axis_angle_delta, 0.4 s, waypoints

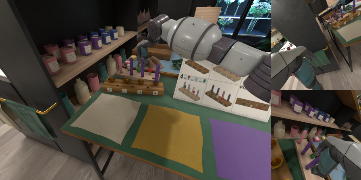R 975 10 129, 0 0 -100, 90 43 0, 39, tips 22 29 153, 30 88 154, 6 89 154. L 409 599 154, 0 0 -100, -100 0 0, 119, tips 21 13 152, 30 -130 154, 6 -130 154. Base. Head 4 37. Camera 264 6 447, 80 6 -60, 7 -100 0

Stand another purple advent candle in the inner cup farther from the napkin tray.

right position: 0.0 0.0 -0.6; rotation: 0.92 -0.34 0.19 0.1; gripper: 4.0; thumb: 0.0 -0.1 0.0; index: 0.0 -0.1 0.0; middle: 0.0 -0.2 0.0
left position: 0.0 0.0 0.0
base: 0.0 0.0 0.0
head: 0.1 0.0
